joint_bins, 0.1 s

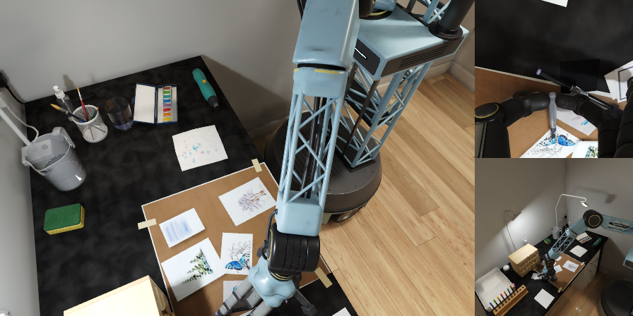R joints -36 66 14 74 -26 39 49, 665 571 5, 10 2 -100, 97 21 10, 6, tips 0 -18 158, 30 114 166, 0 12 160, -30 117 164. Torso joints 525. Camera 809 708 835, -24 -53 -81, -91 41 0

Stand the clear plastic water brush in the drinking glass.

128 126 128 129 128 128 128 0 128 128 128 128 130 126 128 128 128 128 129 128 128
